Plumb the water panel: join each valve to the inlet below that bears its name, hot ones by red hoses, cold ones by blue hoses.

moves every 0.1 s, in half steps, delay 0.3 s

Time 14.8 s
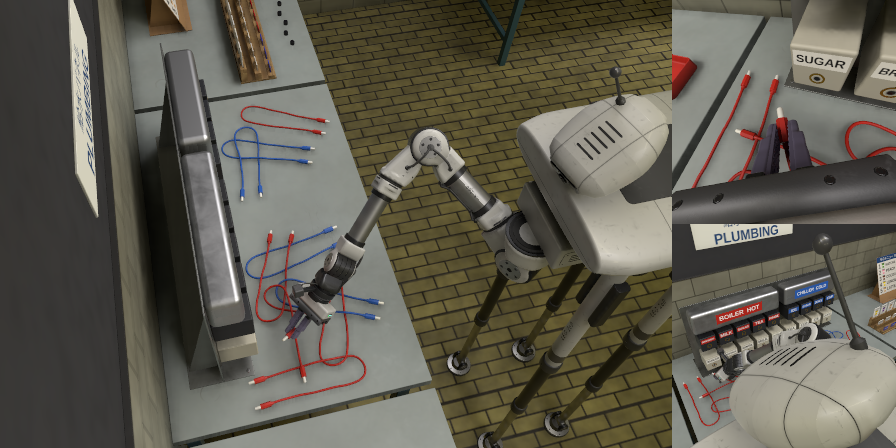C555 R482891430447571453433500575012e562798514

R467506509502554499500
R472510503501540497500
R473512501502524499500
R479512501500512500500
hold
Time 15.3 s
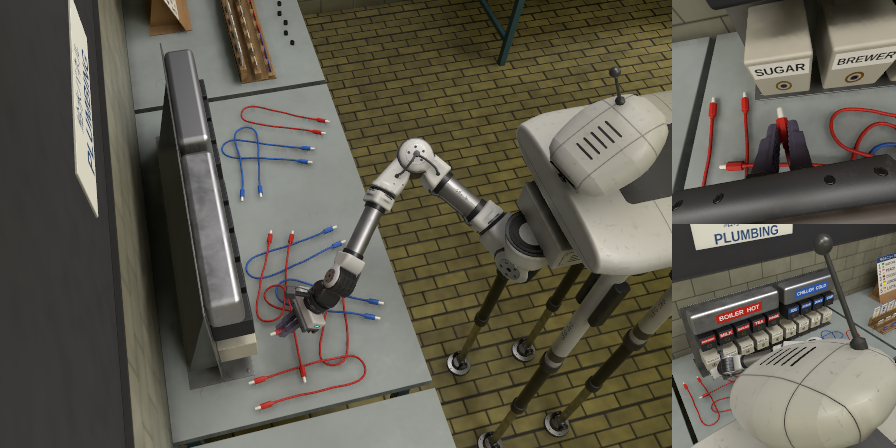C555 R474893433435573479469500595012e556817518

hold
hold
R490500495500502500500
R478500490501502502500
R475500489499502503500
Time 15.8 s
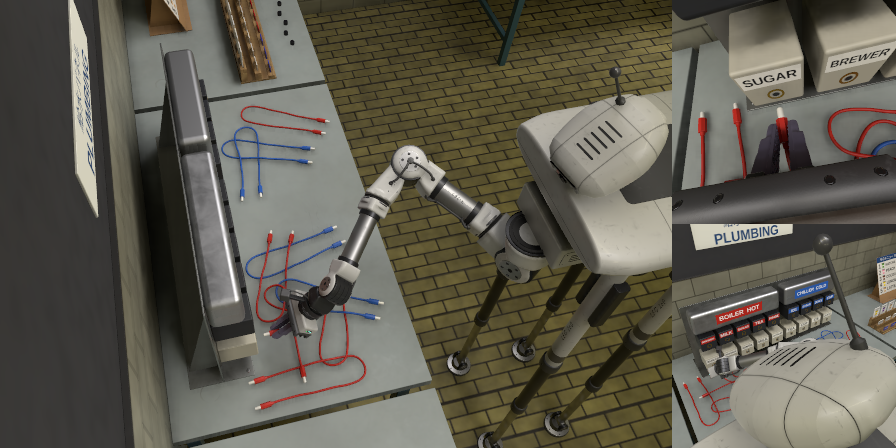C555 R471895433434573483474500597012e553819516

R481500494
R486502496
R489502497
R486502496
R484500497
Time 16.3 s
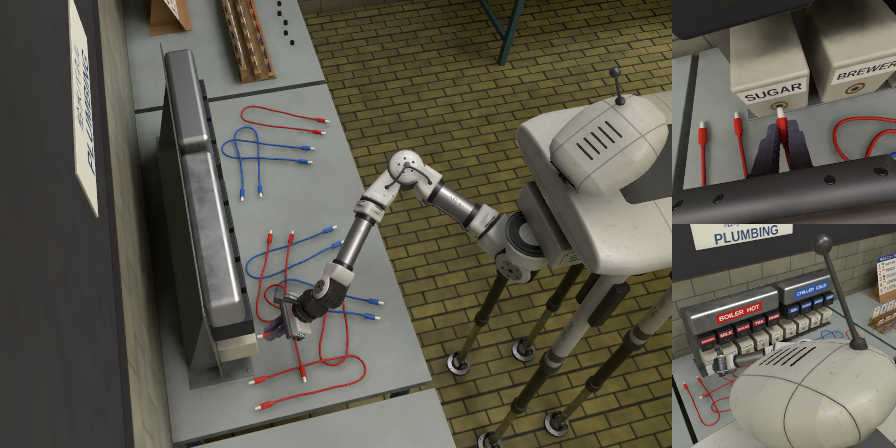C555 R467895431433572483476500597012e551821513

R487500498
hold
R493500498
hold
hold
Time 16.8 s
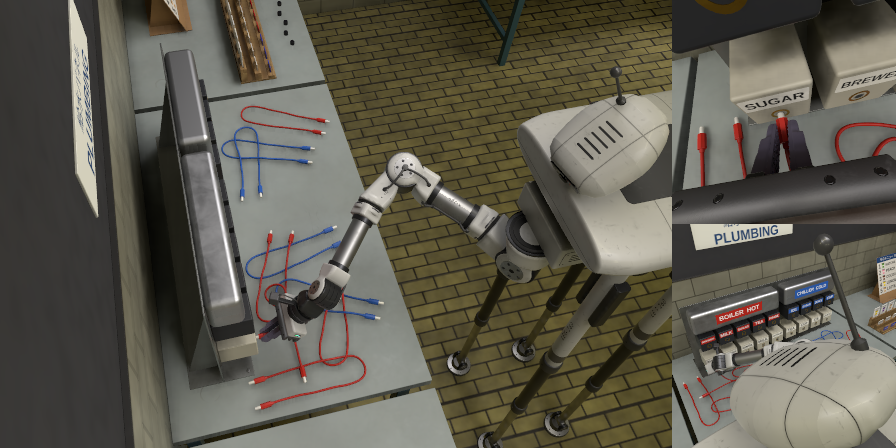C555 R464895430433573483475500597012e550822512

R491500499
R486500496e494496489
R482500496
R479500494501500502500
R475500495
